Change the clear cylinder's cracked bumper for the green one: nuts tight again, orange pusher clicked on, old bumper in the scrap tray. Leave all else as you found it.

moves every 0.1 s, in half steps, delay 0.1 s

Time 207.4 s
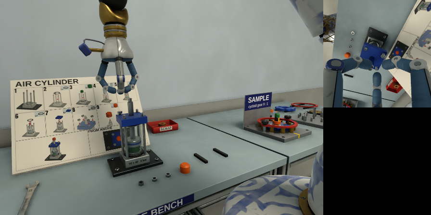C511 R471514378499600501470499595023t500480632i517510632m483509632e528437324

R550498408498488499500
R550502408498488499500
R542516419500488497500
R532534437500490497500
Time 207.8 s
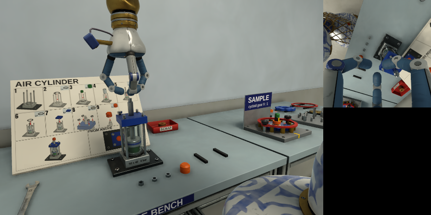C511 R481513359499600500462499592023t500480633i517510633m483510633e542429313

R519562462498490499500
R509586484498488499500
R502602497500488500500
R500606500500488500500
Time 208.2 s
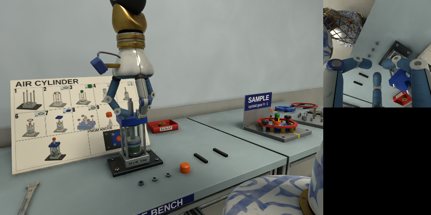C511 R484528352501600500454500589023t500480633i517510633m483510633e545428311

R500606500500488500500
R500604500499488502500
R500592500500490503500
R502576501502492501500
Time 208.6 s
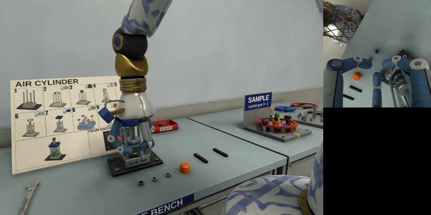C511 R484550352501600500447501585023t500480633i517510633m483510633e534432316

R500556500
R500536500
R500516500
hold
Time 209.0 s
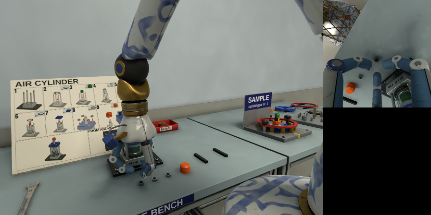C511 R484561352501600500445500583023t500480633i517510633m483510633e527437320

R500500500
hold
R500502500500498500500
R502512501500496500500
R500522503499494502500
R500530503499494502500
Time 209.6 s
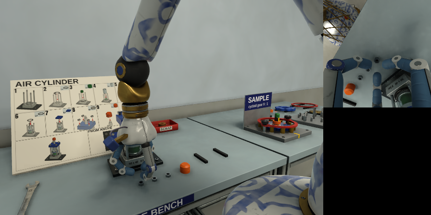C511 R484562352500600500444500583023t500480633i517510633m483510633e527437320

R503532502500494500500
R502528501
R500522500
R500512500
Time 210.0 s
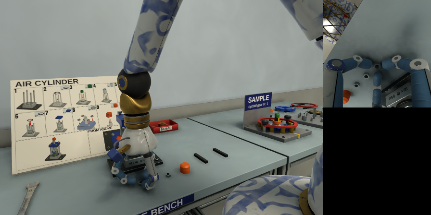C511 R485568353500600500440500580023t500480633i517510633m483510633e523440323

hold
hold
Rt500504501i496498501m504498501
hold
Rt500504500
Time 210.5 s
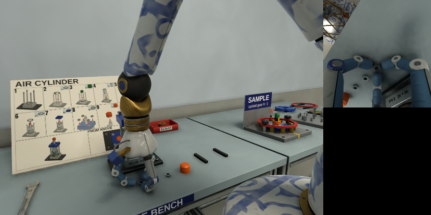C511 R485569353500600500440500580019t500483632i515509632m485509632e523441323

Rt500504500i496498500m504498500
Ri496498500m504498500
Rt500503501m504498501
Rt500499500i499500500m500499500
Rt500501499i497498498m502498498
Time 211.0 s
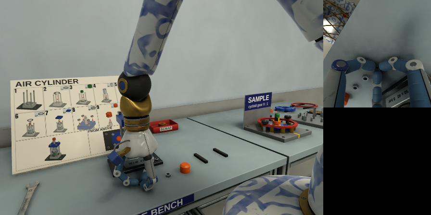C511 R485569353500600500440500580010t500487632i511507632m489507632e523441323

R501506498t500503498i494497496m505497496
Rt500504498i494497496m506497496
R501498498
R500486500
R500472500500502500500
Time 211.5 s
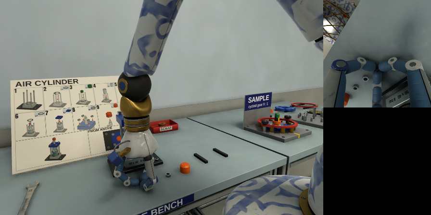C511 R485569353500600500440500580008t500488631i510506631m489506631e523441323

R501460498500506500500
R500444500500514500500
R502424501500520500500
R502408501500526500500
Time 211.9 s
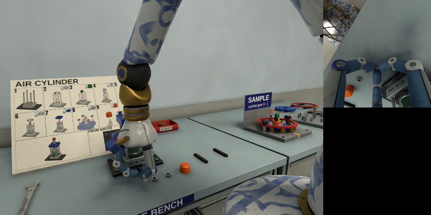C511 R485561353500600500444500583008t500488631i510506631m489506631e527437320

R500400500500528500500
R500396500498530499500
R500396500498532499500
R495404511498532499500
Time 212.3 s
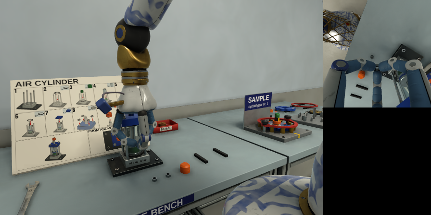C511 R485541353499600500462499592008t500488631i510506631m490506631e539430314

R483418527500534497500
R468442549500534497500
R457470568498532499500
R457490572500526500500e441528529
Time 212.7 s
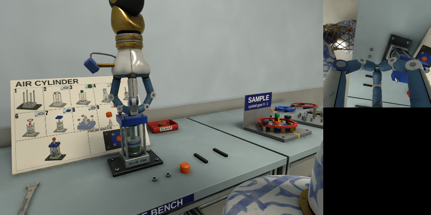C511 R480523360500600500488500599008t500488631i510506631m490506631e539431314

R464498562500522500500e447526524
R474506540502516501500
R488514521
R497516508502504501500
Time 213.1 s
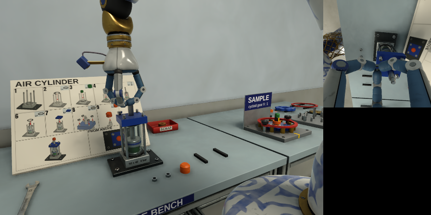C511 R474523370500600499501501600008t500488631i510506631m490506631e531434318

hold
hold
hold
R500510500
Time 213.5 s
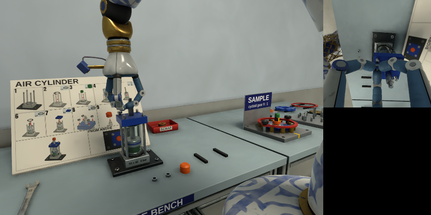C511 R474525371500600500503500600008t500488631i510506631m490506631e530435319

R499520502
R499522502t500503498i496496497m505497497
R499518502
R500516500
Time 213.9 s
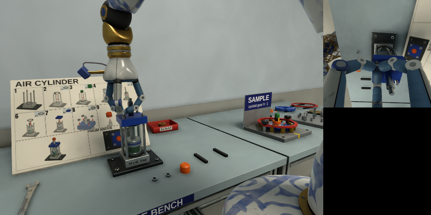C511 R473528372500600500503500600008t500488631i511506631m490506631e529436319

R498514499
hold
R500506500t500505497i494498497m505497497
hold
hold
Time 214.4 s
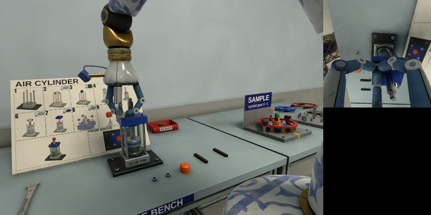C511 R473530371499600500503500600008t500487631i511505631m490506631e528436319

R500502500
R500500500
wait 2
R500500500t500502499i497499499m503498499
R500498500t500499500i500499500m501500500
Ri501500500m499500500
R500496500t500498500i502501500m498501500
R500486500t500497500i503502500m497502500
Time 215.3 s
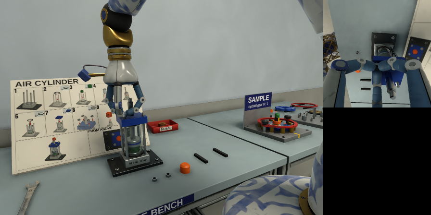C511 R473529372500600500503500600008t500487631i511505631m490506631e528436319

R501474498500498500500t500495500i505503500m495503500
R511476491500494500500t500495501i505503501m495503501
R525484481500488500500i504503501
R546492466500480500500t500498501
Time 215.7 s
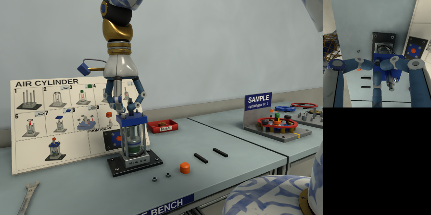C511 R474526371500600500501500600018t500482631i515508631m485509632e531435318

R563500451498476499500
R569514446498470499500
R567532449500466497500
R550558464501464498500
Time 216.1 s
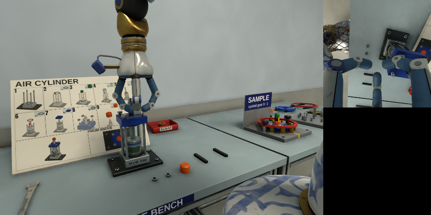C511 R486526362499600500484500599023t500481632i517509632m483510632e542429313

R529582479500464500500
R513598492498466499500
R504602498498468499500
R500592500500472500500
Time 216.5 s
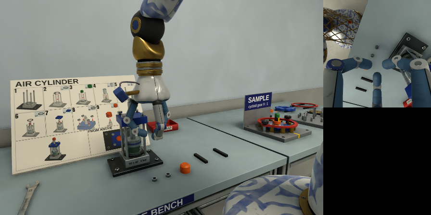C511 R493542356500600500459500591023t500480632i517509632m483510632e542429314

R500578500502476501500
R500556500502486501500
R500536500
R500518500
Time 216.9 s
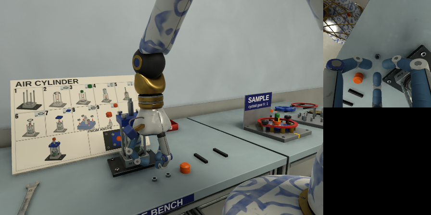C511 R493559356500600500444500583023t500480632i517509632m483510632e532434320

R503506500500500500500
hold
R500498500
R500500500
R499512502500498500500
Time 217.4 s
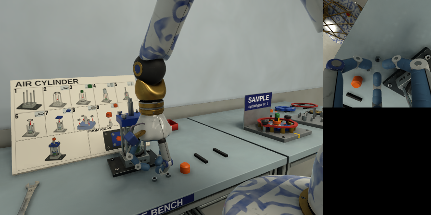C511 R493561356500600500444500583023t500480632i517509632m483510632e531435321

R499524502
R499530502500496500500
R500530500
R500526500
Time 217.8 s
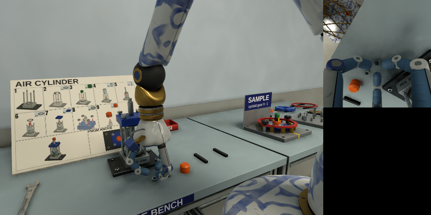C511 R493565356500600500443500582023t500480632i517509632m483510632e528437323

R500522500
R501512498
hold
Rt500499501m499500501
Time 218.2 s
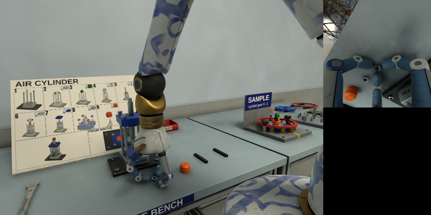C511 R493569356500600500442500582022t500481632i517510632m484510632e526439325

hold
Rt500502501i498499501m501499501
R502504501t500504501i496498501m503498501
hold
Rt500504501i496498501m504498501
Rt500503501i496498501m504498501
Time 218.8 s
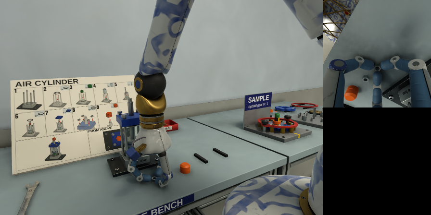C511 R493569356500600500442500582016t500484632i514508632m486508632e526439325

Rt500503500i496498500m504498500
Rt500504500i498499500m501499500
Rt500500499i498499498m502499498
Rt500502498i496497497m504497497
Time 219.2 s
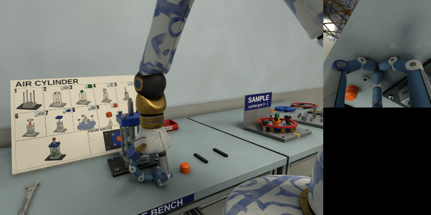C511 R493569356500600500442500582009t500488632i511507632m488507632e526439325

Rt500503497i493496495m507496495
R501502498m506496496
R501492498i494497497
R500478500
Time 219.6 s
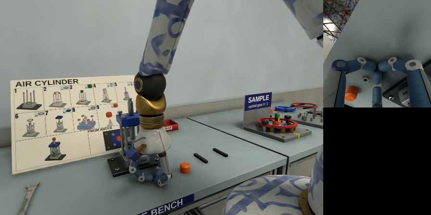C511 R493569356500600500442500582008t500488631i510506631m489506631e526439325

R500464500500498500500
R500452500500496500500
R500436500500492500500
R500418500500490500500
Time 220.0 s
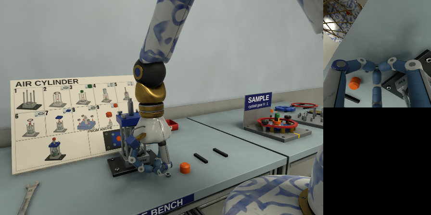C511 R493561356500600500441500580008t500488631i510506632m489506631e530436322

R500404500498490499500
R500398500498488499500
R500396500500486500500
R498396506500486500500
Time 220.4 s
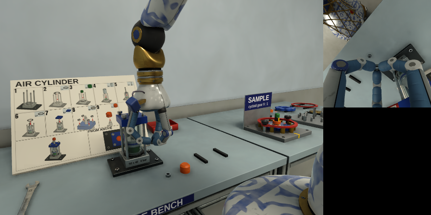C511 R493541356499600500434500575008t500488631i510506632m489506631e542430315

R492410521498488499500
R485428543498486499500
R476456566500486497500
R471480580501488498500
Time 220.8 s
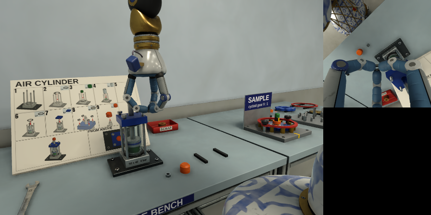C511 R491523362499600500427499568008t500488631i510506632m489506631e548427313

R472496575500490500500
R479502558500492500500
R489510534
R495516514502498501500
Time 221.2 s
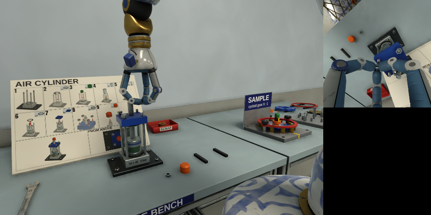C511 R486523377500600499422501563008t500488631i510506632m489506631e539432322

R499512504
hold
hold
hold
R498510499
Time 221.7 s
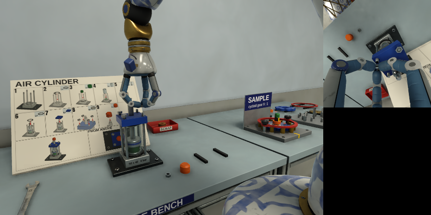C511 R486525377500600500422500563008t500488631i510506632m489506631e538432322

R498520499e488504499
R498522499
R500518500i495496496m506498497
R500514500
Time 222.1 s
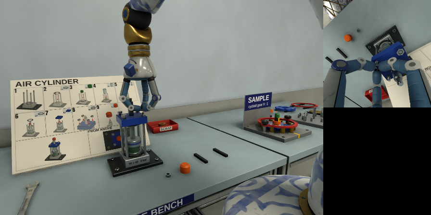C511 R485528377500600500422500563008t500488631i510506632m489506631e537433322

R500512500
R500508500
hold
hold
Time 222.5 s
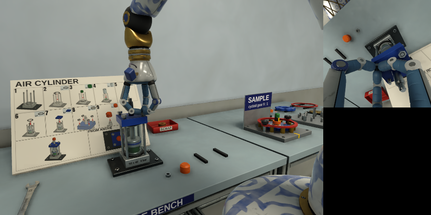C511 R485530377500600500422500563008t500487631i510505631m490506631e536433323

R500502500
R500500500
hold
R500500500
Rm505497497
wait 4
R500502500
hold
hold
Rt500502499i497499498m502498499
R500500500t500499500i499500500m501500500
R500498500i501500500m499500500
R500496500t500498500i502501500m498501500
R501486498t500497500i503501500m498502500
R502476497t500495500i505503500m496503500
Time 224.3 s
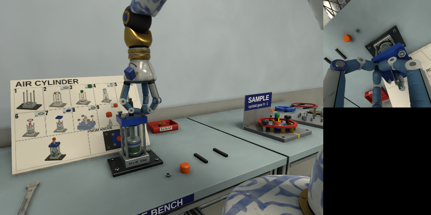C511 R485528377500600500422500563011t500485631i512506631m488507631e537433322

R510476490500502500500t500495501i505504501m495503501
R521484481500506500500
R538492463500508500500
R552500446500512500500
